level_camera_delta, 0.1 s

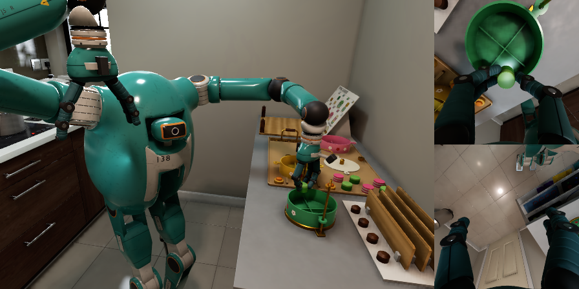R -230 162 516, 0 100 0, 66 0 75, 126, tips 0 -75 146, 12 74 147, -12 74 147. L 287 418 744, 0 100 0, -78 0 -62, 24, tips 0 21 145, 12 -17 146, -12 -22 146. Base. Camera 519, 1 36 93, 100 -3 0

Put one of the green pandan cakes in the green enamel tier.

R500500500 L500503500500500500485t500493498i500505498m500505498 B500500500
